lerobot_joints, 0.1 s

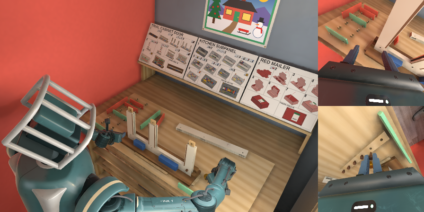R joints 81 47 -100 59 105 -64 -53, 583 -359 80, 12 21 -97, -87 49 0, 11. L joints 72 44 -102 121 10 -95 110, 496 222 137, 77 35 -53, 41 -91 0, 66. Torso joints 431. Base. Camera -205 -617 1154, 63 49 -61, 63 -77 3
{"right_j1.pos": 81.4, "right_j2.pos": 46.9, "right_j3.pos": -100.1, "right_j4.pos": 58.7, "right_j5.pos": 105.1, "right_j6.pos": -64.2, "right_j7.pos": -53.4, "right_grip.pos": 10, "left_j1.pos": 71.7, "left_j2.pos": 44.4, "left_j3.pos": -102.2, "left_j4.pos": 120.8, "left_j5.pos": 10.3, "left_j6.pos": -95.1, "left_j7.pos": 110.0, "left_grip.pos": 60, "t1.pos": 431.3, "forward.pos": 0.0, "left.pos": 0.0, "turn_left.pos": 0.0}

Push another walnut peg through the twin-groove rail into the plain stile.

{"right_j1.pos": 81.7, "right_j2.pos": 48.0, "right_j3.pos": -100.2, "right_j4.pos": 61.3, "right_j5.pos": 104.2, "right_j6.pos": -63.2, "right_j7.pos": -53.1, "right_grip.pos": 0, "left_j1.pos": 71.7, "left_j2.pos": 44.4, "left_j3.pos": -102.2, "left_j4.pos": 120.8, "left_j5.pos": 10.3, "left_j6.pos": -95.2, "left_j7.pos": 110.0, "left_grip.pos": 60, "t1.pos": 431.3, "forward.pos": 0.1, "left.pos": -0.1, "turn_left.pos": 0.0}
